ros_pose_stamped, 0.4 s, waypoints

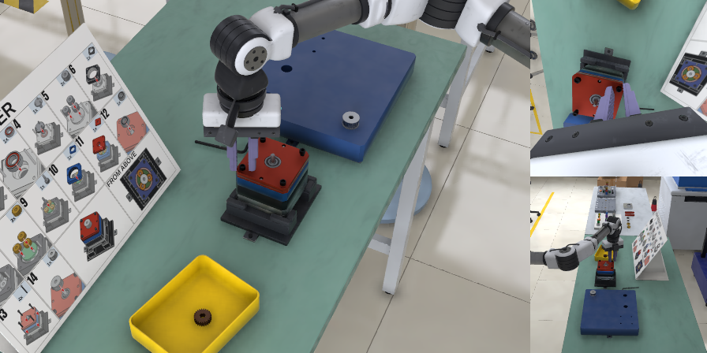R 737 288 118, 0 1 -100, 81 59 0, 17. Camera 203 979 1024, 39 -55 -73, -81 -59 1
pose: {position: {x: 0.7375, y: 0.2881, z: 0.1178}, orientation: {x: -0.455, y: -0.891, z: -0.002, w: 0.003}}
gripper: {position: 0.0175}

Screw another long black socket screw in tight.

pose: {position: {x: 0.7374, y: 0.2885, z: 0.1167}, orientation: {x: -0.019, y: -1.000, z: -0.003, w: 0.003}}
